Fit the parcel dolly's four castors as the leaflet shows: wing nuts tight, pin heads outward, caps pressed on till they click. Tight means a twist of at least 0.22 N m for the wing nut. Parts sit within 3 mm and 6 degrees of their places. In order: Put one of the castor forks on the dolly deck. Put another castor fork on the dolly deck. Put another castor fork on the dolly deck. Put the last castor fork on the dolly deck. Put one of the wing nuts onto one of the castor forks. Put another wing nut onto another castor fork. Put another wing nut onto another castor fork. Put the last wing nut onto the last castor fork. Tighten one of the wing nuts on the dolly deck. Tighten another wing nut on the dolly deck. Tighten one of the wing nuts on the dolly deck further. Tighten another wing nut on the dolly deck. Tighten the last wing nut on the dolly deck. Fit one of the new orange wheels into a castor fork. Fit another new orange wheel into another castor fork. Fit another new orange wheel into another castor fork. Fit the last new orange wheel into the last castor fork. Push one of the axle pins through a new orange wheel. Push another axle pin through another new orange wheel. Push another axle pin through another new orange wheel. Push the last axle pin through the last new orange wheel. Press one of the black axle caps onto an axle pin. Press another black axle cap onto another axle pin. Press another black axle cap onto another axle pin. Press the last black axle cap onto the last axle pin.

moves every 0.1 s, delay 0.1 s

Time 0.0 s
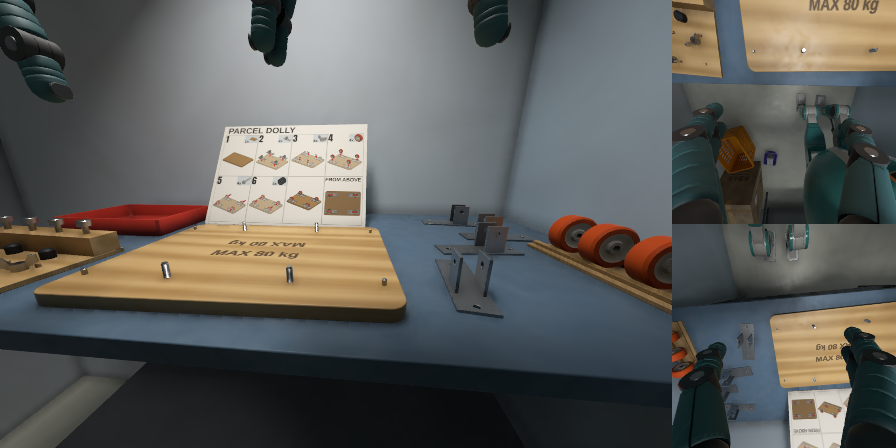C515 R505476295500600499401500512126t500425646i512574647m488574647e578429285 L433484292500600499599499489126t500575645i512426647m488426647e369442259

hold
B500501500
B501504500
B501509501
B501514501
B502518501
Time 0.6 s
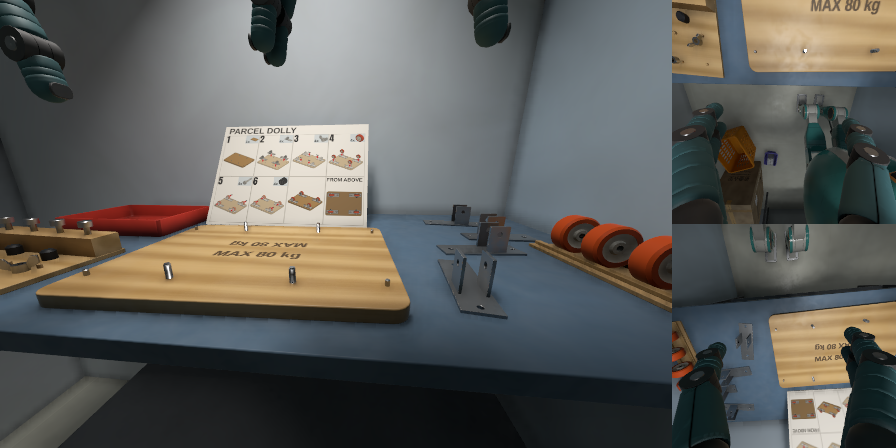C515 R505476295500600499401500512126t500425646i512574647m488574647e578429285 L433484292500600499599500489126t500575645i512426647m488426647e369442259

B503522502
B503526502
B503529502
B504531502
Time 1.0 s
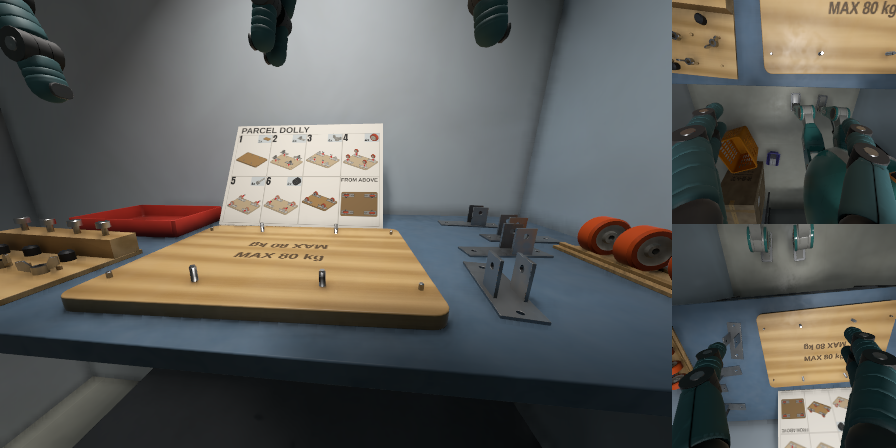C515 R505476295500600499401500512126t500425646i512574647m488574647e578429285 L433484292500600499599500489126t500575645i512426647m488426647e369442259

B504533503
B504535503
B505536503
B505537503
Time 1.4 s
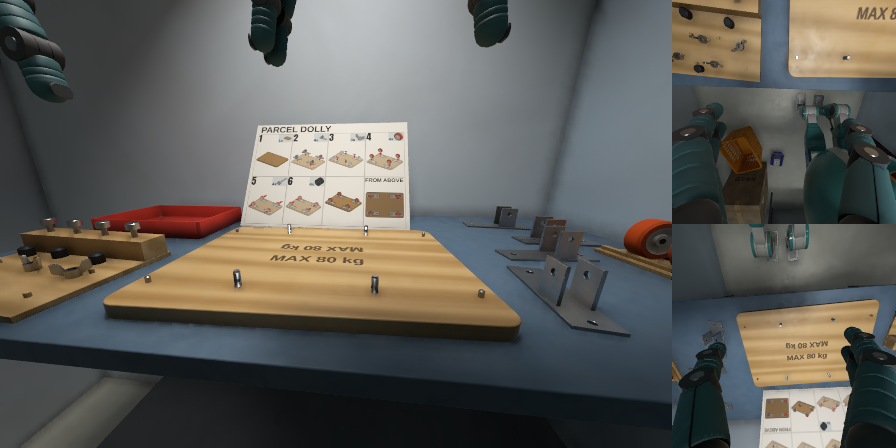C515 R505476295500600499401500512126t500425646i512574647m488574647e578429285 L433484292500600499599500489126t500575645i512426647m488426647e369442259

B504537503
B504537503
B504536502
B504535502
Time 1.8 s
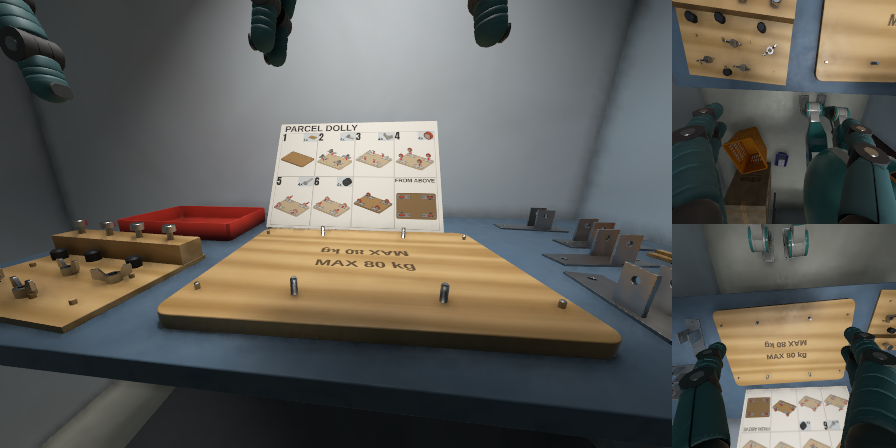C515 R505476295500600499401500512126t500425646i512574647m488574647e578429285 L433484292500600499599499489126t500575645i512426647m488426647e369442259

B504533503
B504530503
B503526502
B503523501
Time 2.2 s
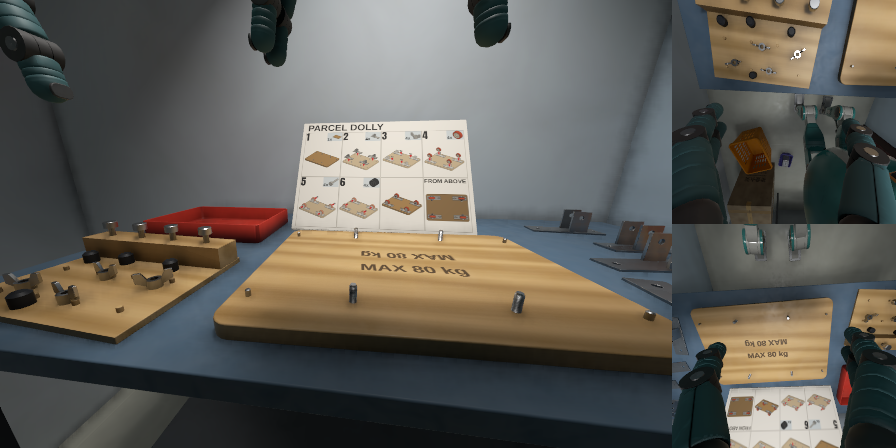C515 R505476295500600499401500512126t500425646i512574647m488574647e578429285 L433484292501600499599499489126t500575645i512426647m488426647e369442259

B503519501
B502515501
B501511501
B501507501
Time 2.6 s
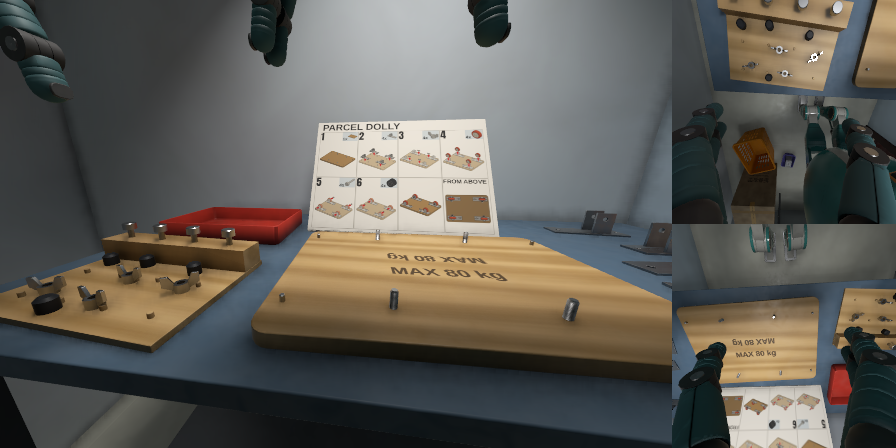C515 R505476295500600499401500512126t500425646i512574647m488574647e578429285 L433484292501600499599499489126t500575645i512426647m488426647e369442259

hold
hold
hold
hold
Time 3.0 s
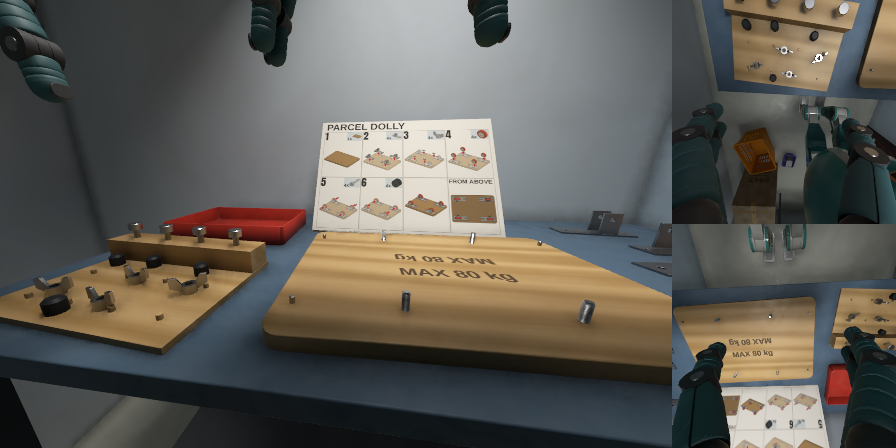C515 R505476295500600499401500512126t500425646i512574647m488574647e578429285 L433484292501600499599499489126t500575645i512426647m488426647e369442259

hold
hold
hold
R503501500t500501500i500499500m500499500
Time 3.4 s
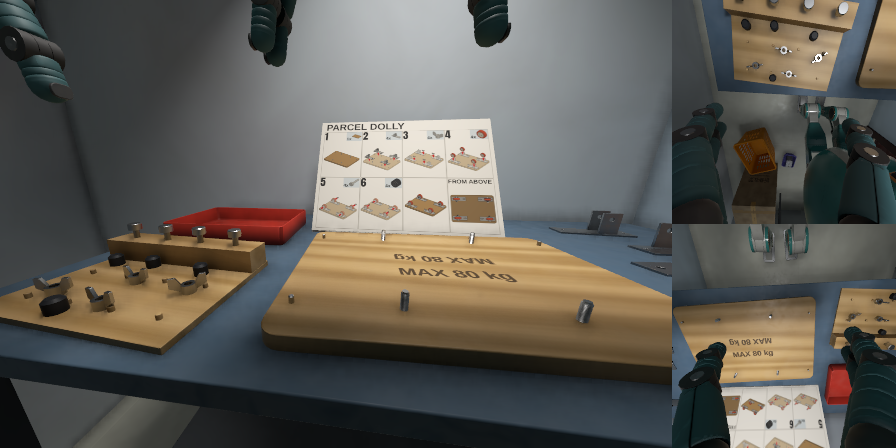C515 R505476295500600499401500512126t500425646i512574647m488574647e578429285 L433484292500600499599499489126t500575645i512426647m488426647e369442259

R519507500500501500500t500509500i500491500m500491500
R537514500500502500500t500512500i500488500m500488500
R548518499500502500500t500511500i500489500m500489500
R550518499500502500500t500508499i500490499m500490499
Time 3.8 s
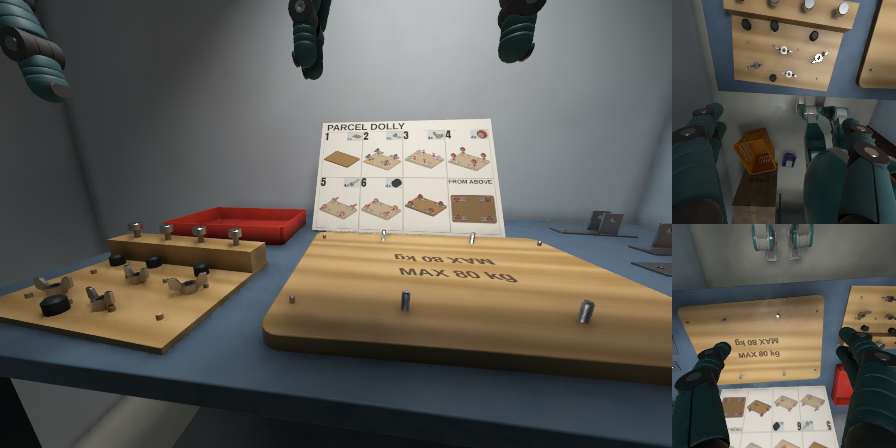C515 R514479295500600500401500514115t500433646i512565647m488565647e586431283 L433484292501600499599499489126t500575645i512426647m488426647e369442259

R549518499500502500500t500506500i500489500m500489500e546512476
R548519499500502500500t500506500i500489500m500489500e542511473
R549519499t500506500i500488500m500488500e539513471
R550519500500502499500t500507500i500489500m500489500e538514468
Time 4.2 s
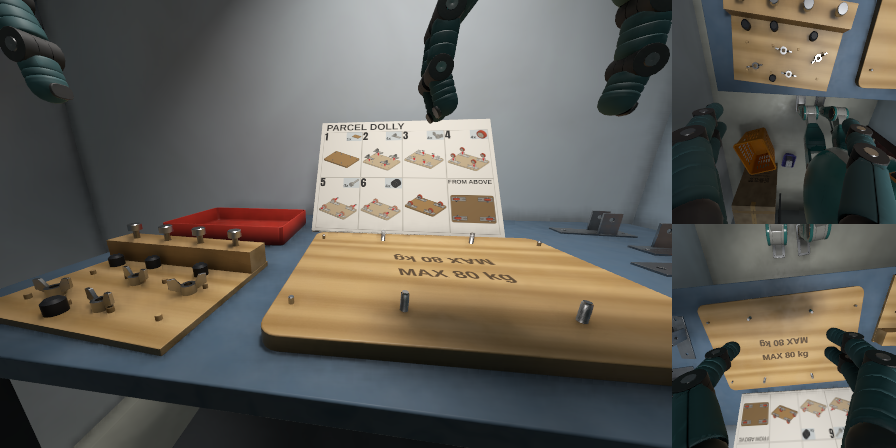C515 R535487294499600500401499517093t500442646i512553647m488553647e606438273 L433484292501600499599499489126t500575645i512426647m488426647e369442259

R549518500500503500500t500508500i500489500m500489500e534512465
R549518499t500508500i500488500m500488500e531510462
R549518499500502499500t500509500i500489500m500489500e527509462
R549519500500502499500t500509500i500495500m500495500e523507462
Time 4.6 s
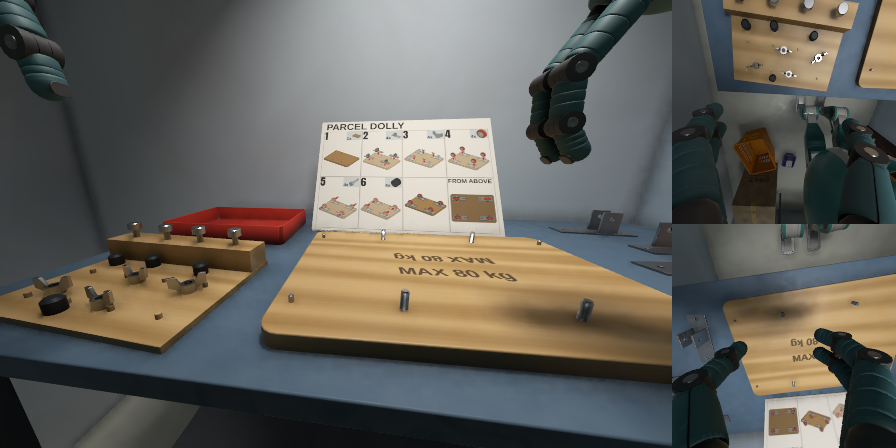C515 R557495294499600500402499520071t500451646i512539647m488539647e622443258 L433484292501600499599499489126t500575645i512426647m488426647e369442259

R549519500500502500500t500509500i500496500m500496500
R550518499500502500500t500511500
R550519499500502499500t500503499i500495499m500495499
R549518500500502499500t500514497i500486497m500486497
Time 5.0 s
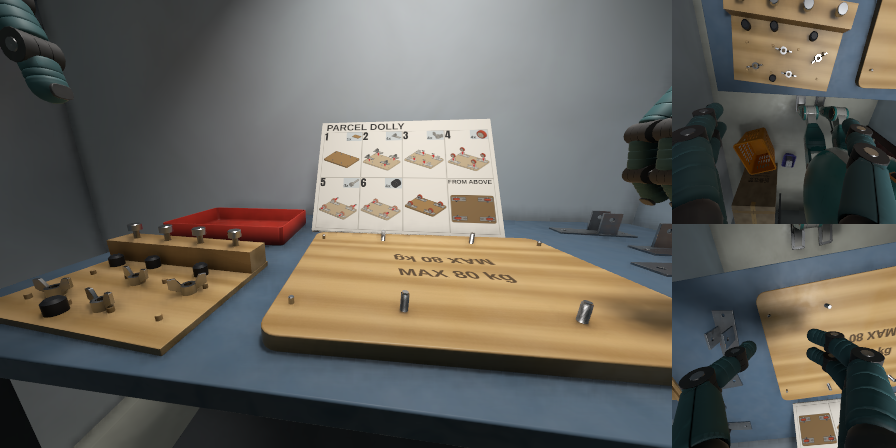C515 R579504294499600500403499523054t500462646i512533647m488533647e631446240 L433484292501600499599499489126t500575645i512426647m488426647e369442259

R548518500500503500500t500503500i500498500m500498500
R547518500t500513498i500494499m500494499
R541515499500502499500t500497501i500507501m500507501
R531511499
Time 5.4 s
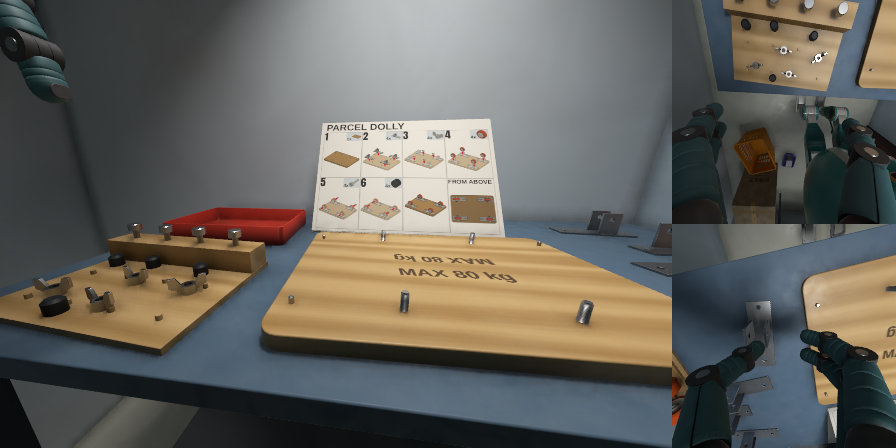C515 R600512294499600500403499526038t500471645i512526646m488526646e635447228 L433484292501600499599499489126t500575645i512426647m488426647e369442259

R517506500
R506502500
hold
R499500500
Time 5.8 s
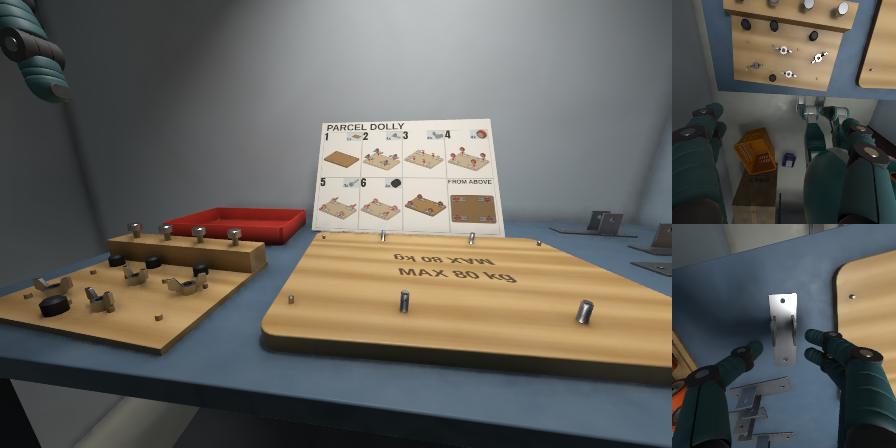C515 R609515294500600499404500527046t500468645i512531646m488531646e635446225 L433484292500600499599499489126t500575645i512426647m488426647e369442259

hold
hold
hold
R499509500
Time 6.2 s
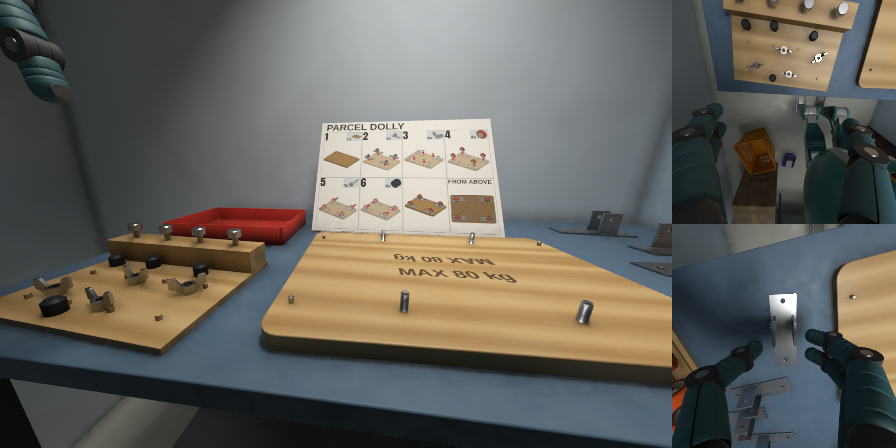C515 R609515294500600500404500527046t500467645i512531646m488531646e635447225 L433484292500600499599500489126t500575645i512426647m488426647e369442259

R499519500501500501500
R500524500
R500524500
R499519500
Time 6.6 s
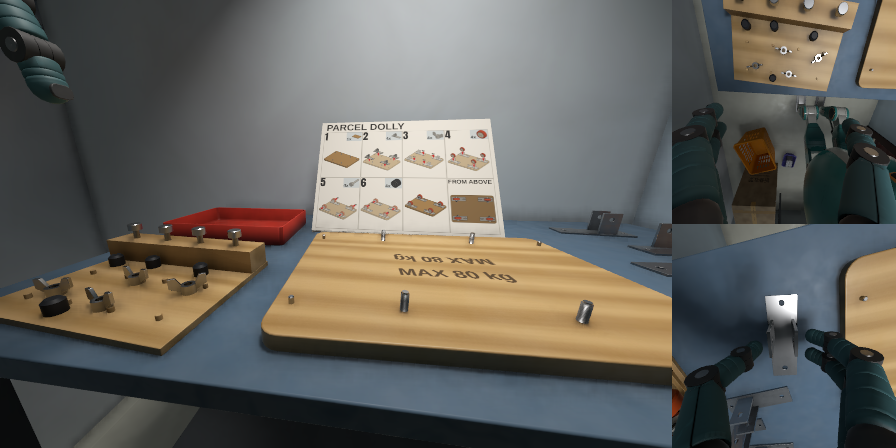C515 R609523294499600500404499527046t500467645i512531646m488531646e635448225 L433484292500600499599499489126t500575645i512426647m488426647e369442259

R500512500
R500506499
R500502499
hold
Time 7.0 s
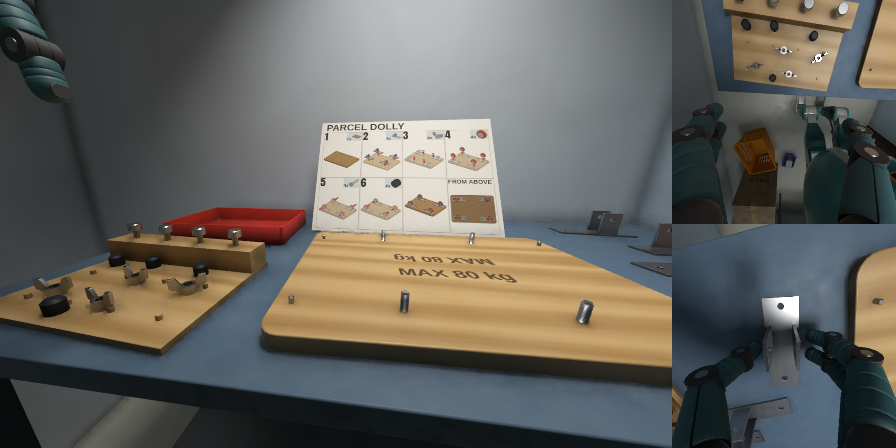C515 R609528293499600500404499527046t500467645i512531646m488531646e635449227 L433484292500600499599499489126t500575645i512426647m488426647e369442259

hold
R501500500t500505500i500496500m500496500
hold
R501500500i500496500m500496500
Rt500505500i500496500m500496500
Rt500505500i500496500m500496500
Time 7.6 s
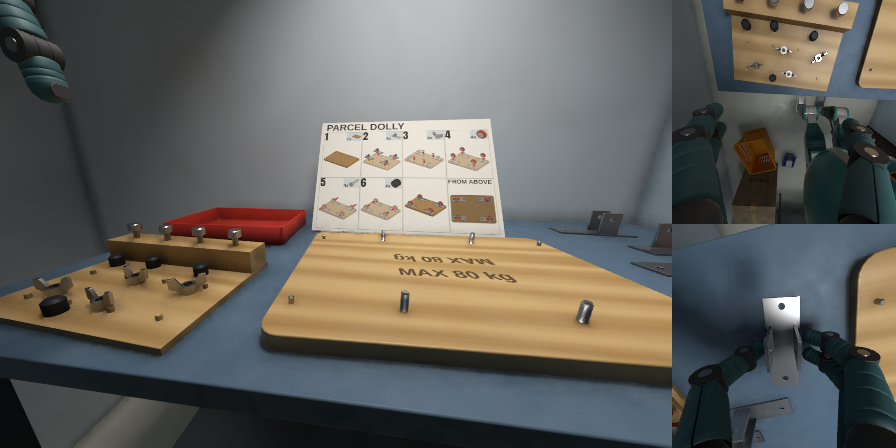C515 R609528293499600500404499527039t500472645i512528646m488528646e635449226 L433484292500600499599499489126t500575645i512426647m488426647e369442259

Ri500496500m500496500
Rt500499500i500496500m500496500
Rt500501500i500501500m500501500
Rt500512496i500492498m500492498
Rt500525491i500484495m500484495
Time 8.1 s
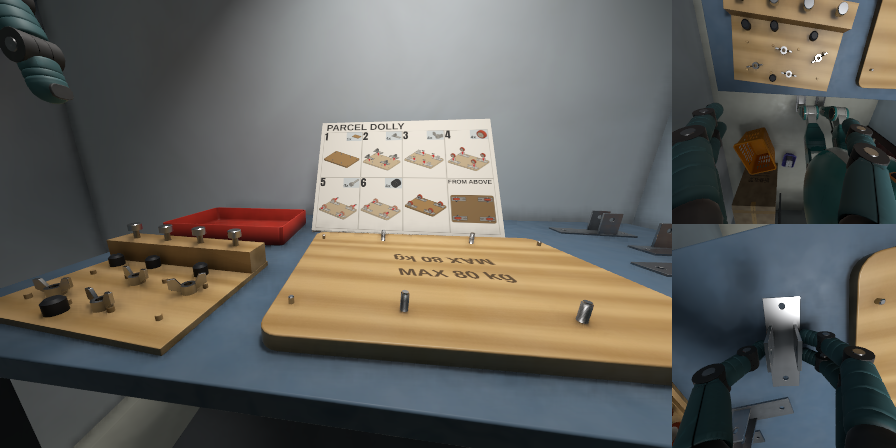C515 R609528293499600500404499527033t500474646i512524646m488524646e635449226 L433484292500600499599499489126t500575645i512426647m488426647e369442259

Rt500531485i500476491m500476491
hold
Rt500529486i500475491m500475491
hold
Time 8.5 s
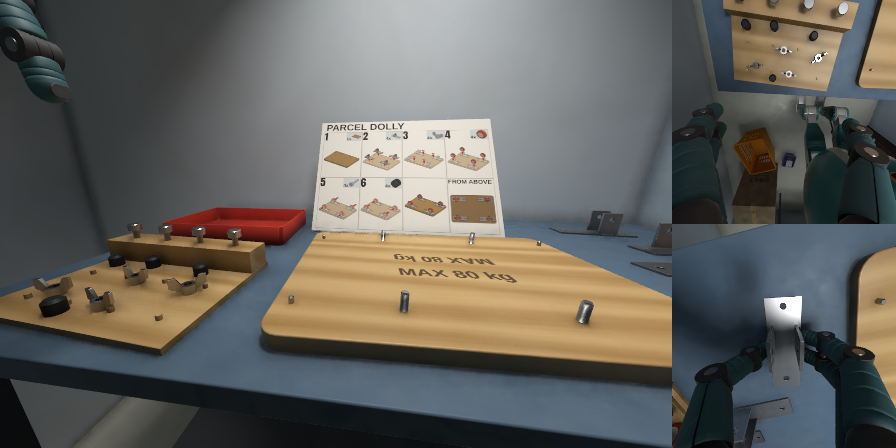C515 R609528293499600500404499527028t500478644i512524646m488523646e635449226 L433484292500600499599500489126t500575645i512426647m488426647e369442259

R499497500500501500500
R493485501500505500500
R484473502500509500500
R469472504500513500500
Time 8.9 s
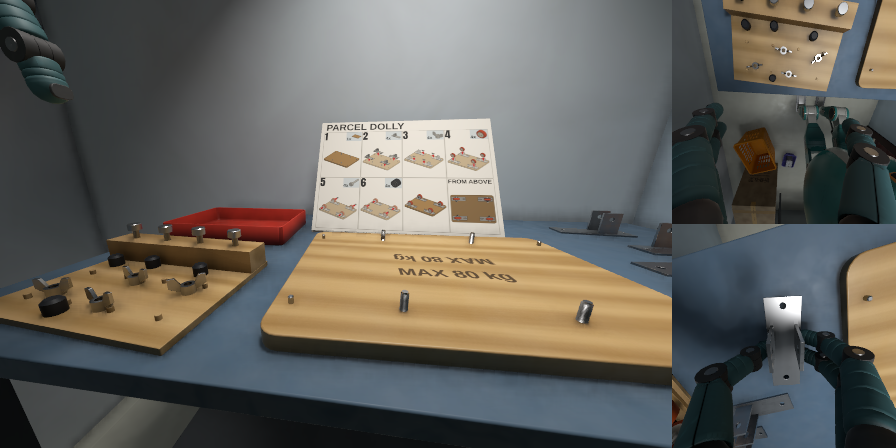C515 R607524294499600500405499532028t500478644i512524646m488523646e635449226 L433484292500600499599500489126t500575645i512426647m488426647e369442259

R456478506500516500500e496499522
R450485507500518500500e493499531
R448488507500518500500
R448491507499518501500
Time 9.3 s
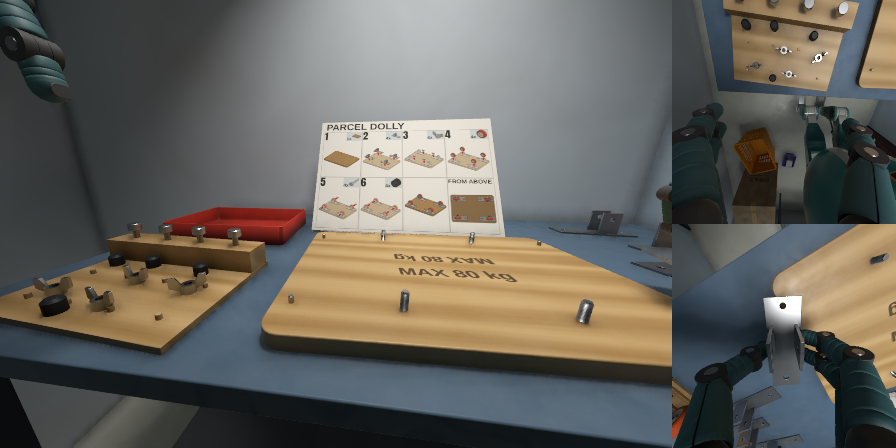C515 R588515296500600501416500554028t500478644i512523646m488523646e633448235 L433484292500600499599500489126t500575645i512426647m488426647e369442259

R448493507499519501500
R448494507500519500500
R449494507500518500500
R448495507500519501500e472499542
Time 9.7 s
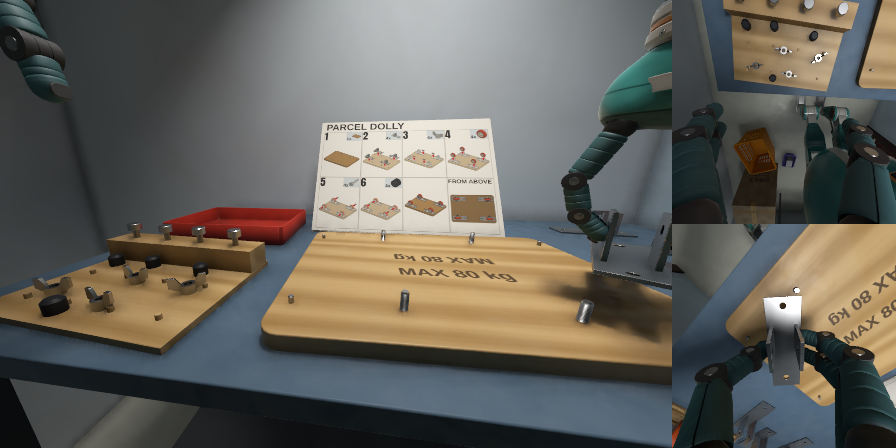C515 R565512299500600500434500575028t500478644i512523646m488523646e627449253 L433484292500600499599500489126t500575645i512426647m488426647e369442259

R448496507500519500500e468497542
R448497507500518500500e465498540
R448498507500518501500e462499537
R448499507501519501500e461498533
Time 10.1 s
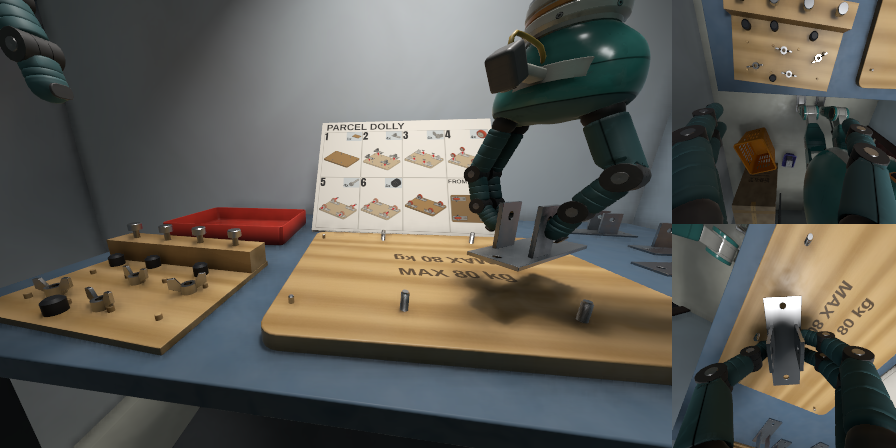C515 R542511302500600500457500590028t500478644i512523646m488523646e613449272 L433484292500600499599500489126t500575645i512426647m488426647e369442259

R448499507501519500500e458499531
R448500507500518500500e454497528
R448502506500518500500
R449502507501518501500
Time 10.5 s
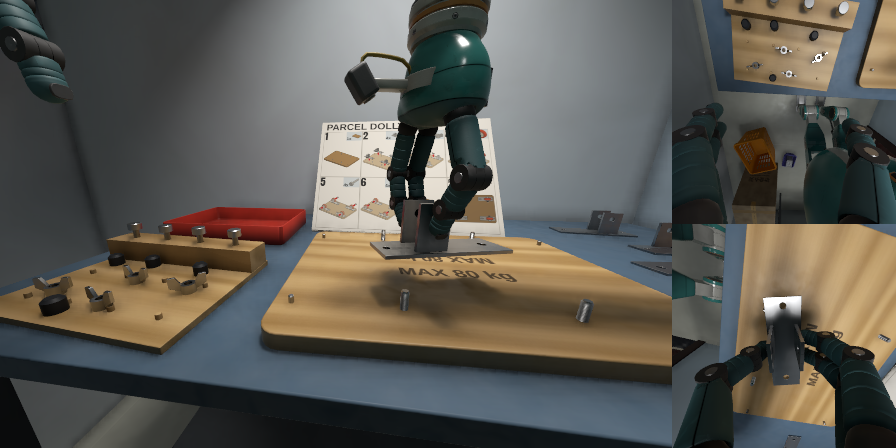C515 R519511305500600500484500599028t500478644i512523646m488523646e594448286 L433484292500600499599500489126t500575645i512426647m488426647e369442259

R453505506500517501500
R463507505500514500500
R474508503500510500500
R488505502501505501500
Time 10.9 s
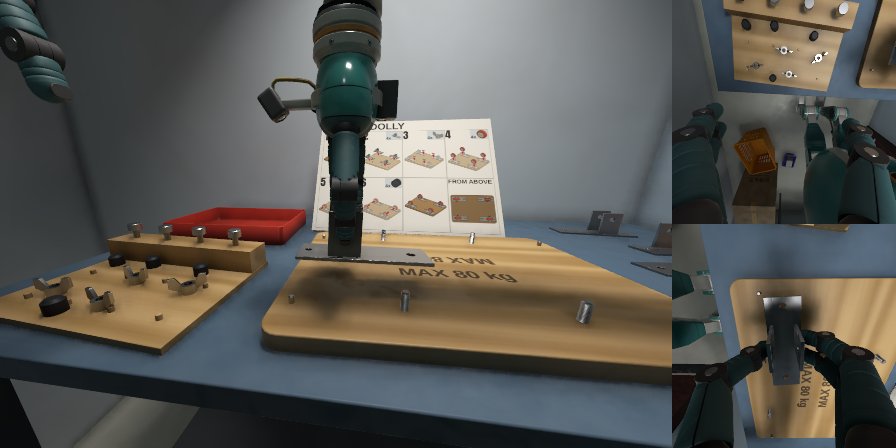C515 R500514307501600500507500600028t500478644i512523646m488523646e574450293 L433484292500600499599500489126t500575645i512426647m488426647e369442259

hold
R500500500500500500500
hold
hold
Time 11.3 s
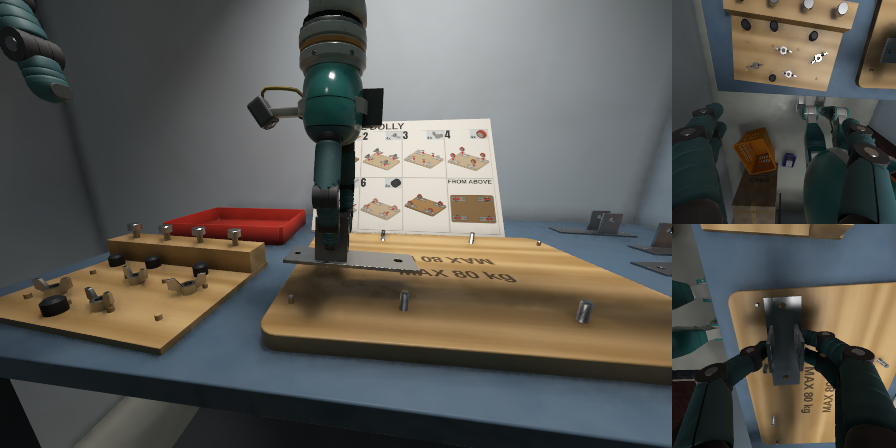C515 R498515308500600500510500600028t500478644i512523646m488523646e571451294 L433484292500600499599500489126t500575645i512426647m488426647e369442259

hold
Rt500528487i500475490m500474490
hold
R500499498
R500500489501500499500
R499502479501500498500
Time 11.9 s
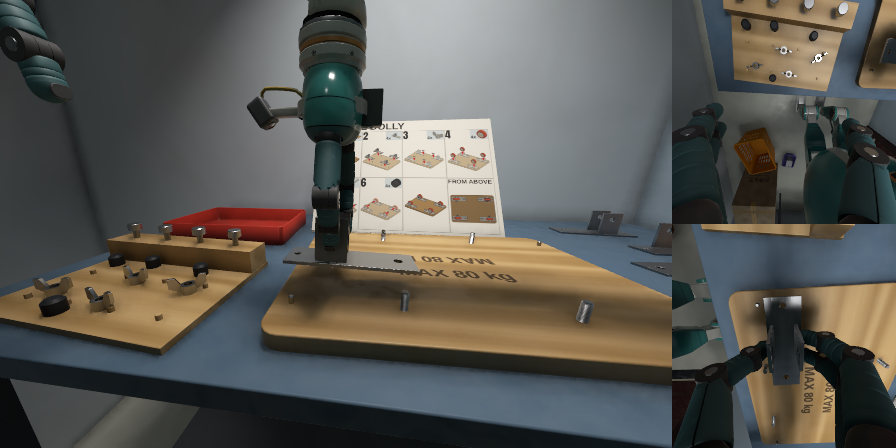C515 R498515307500600500510500600028t500478645i512523646m488523646e571451294 L433484292500600499599499489126t500575645i512426647m488426647e369442259

R498504477501499498500e495496500
R498505482501499498500e496496500
R500504490e497498500
hold
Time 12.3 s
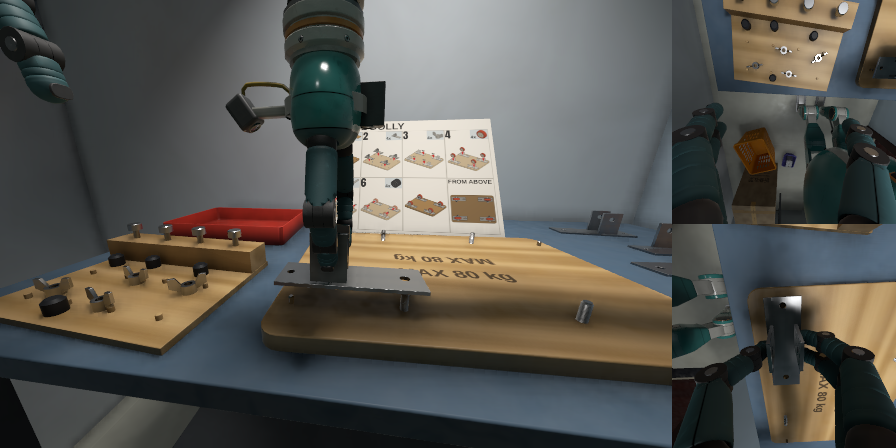C515 R498517299503600502509498600028t500478645i512523646m488523646e570449294 L433484292500600499599499489126t500575645i512426647m488426647e369442259

R500499500
hold
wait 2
R500502500
R499506500
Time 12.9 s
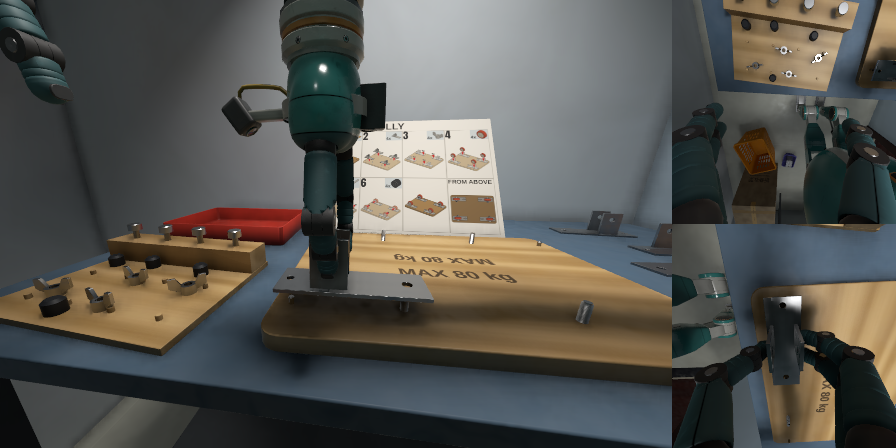C515 R498517298503600502509498600028t500478645i512523646m488523646e570449294 L433485292500600499599499489126t500575645i512426647m488426647e369442259

R499509500
R500509501
R500510500
R500510500
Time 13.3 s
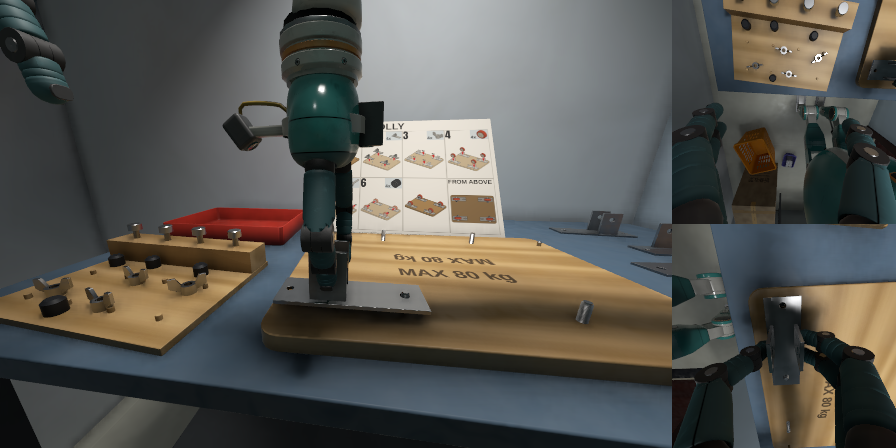C515 R498521298503600502509498600028t500478645i512523646m488523646e570451294 L433485292500600499599499489126t500575645i512426647m488426647e369442259

R500506500
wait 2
R500501500t500515495i500487496m500486496
Rt500499500i500499500m500499500
Rt500499500i500501500m500501500
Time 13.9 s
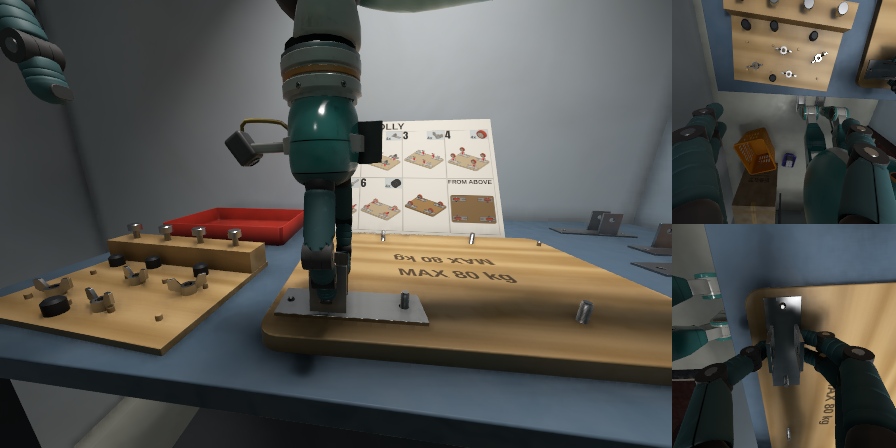C515 R497524298503600502509498600028t500478645i512524646m488523646e569453295 L433485292500600499599499489126t500575645i512426647m488426647e369442259

Rt500498500i500503500m500503500
Rt500497500i500504500m500504500
Rt500492500i500508500m500508500
Rt500492500i500506500m500506500
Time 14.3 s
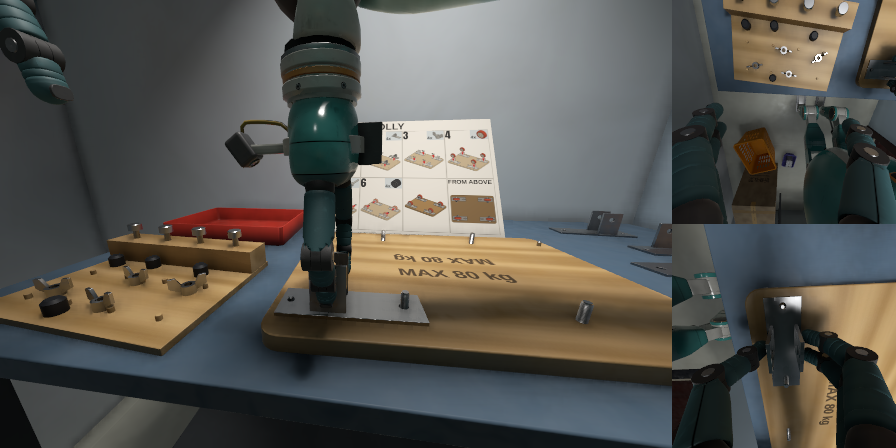C515 R498524298503600502509498600036t500474645i512527646m488527647e569453295 L433485292500600499599499489126t500575645i512426647m488426647e369442259

hold
hold
hold
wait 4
R500492500
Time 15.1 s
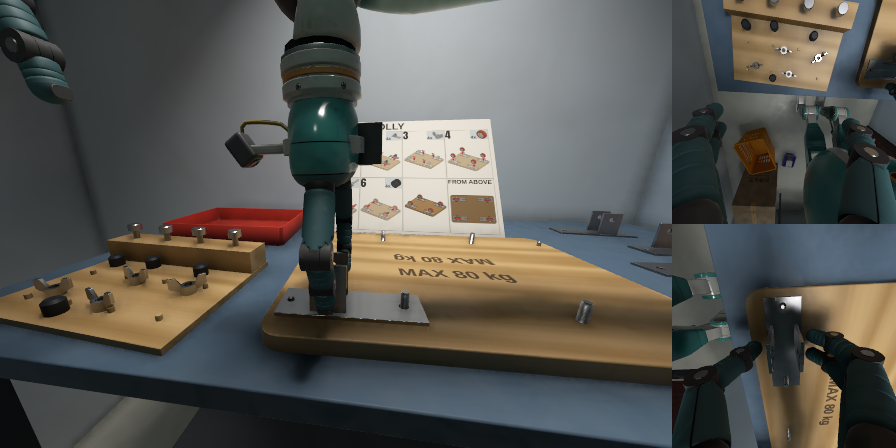C515 R498524298503600502509498600048t500467645i512532646m488532647e569453295 L433484292500600499599499489126t500575645i512426647m488426647e369442259

R500478500
R508472501
R522476503
R536484507
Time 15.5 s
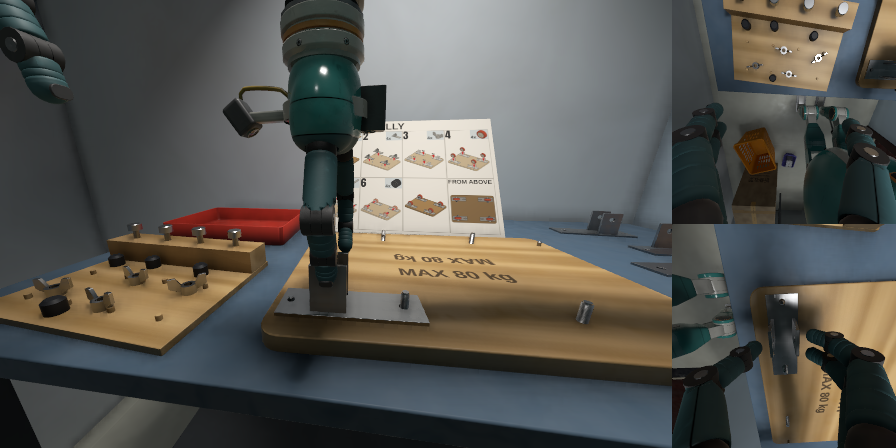C515 R499516299503600502509498600048t500467645i512532646m488532647e571449294 L433484292500600499599499489126t500575645i512426647m488426647e369442259

R546491509e544494485
R552496510e548497481
R553498510499500500500e547499478
R552500510
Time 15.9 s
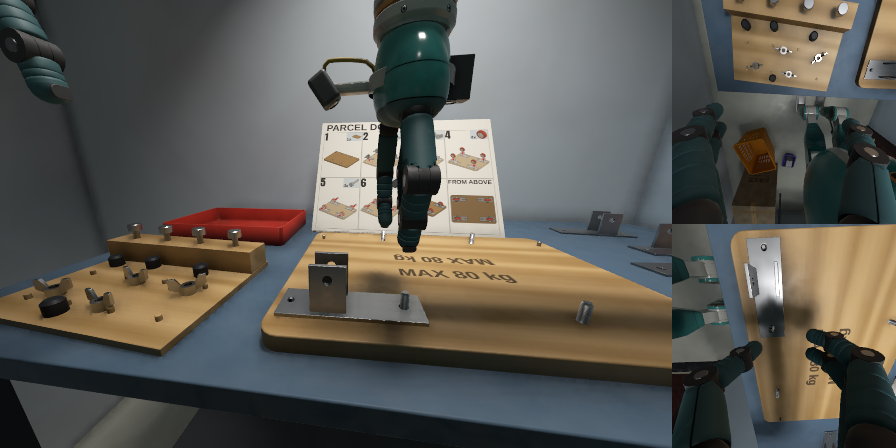C515 R518512302503600502509497600048t500467645i512532646m488532647e589447287 L433485292501600499599499489126t500575645i512426647m488426647e369442259

R552500510500499500500
R552500510500499500500
R552501510
R553501511
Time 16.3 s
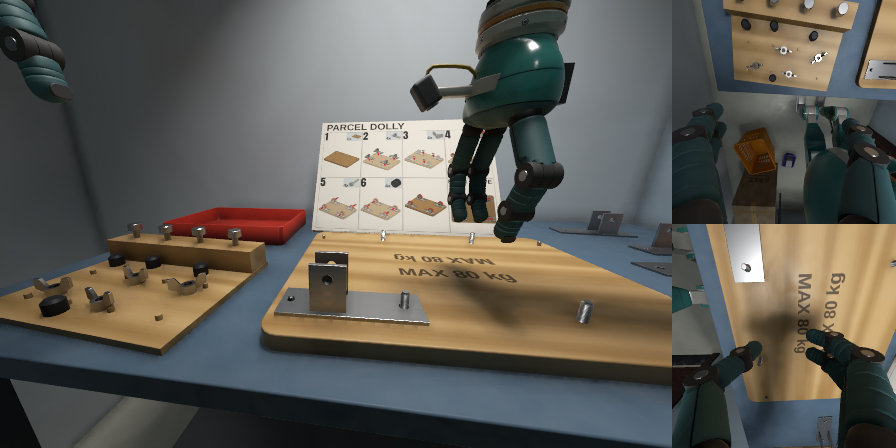C515 R541511307502600502508498600048t500467645i512532646m488532647e608448276 L433484292501600499599499489126t500575645i512426647m488426647e369442259

R553501511500500500500
R552501510e523499471
R552501510500499500500e519497473
R552502510
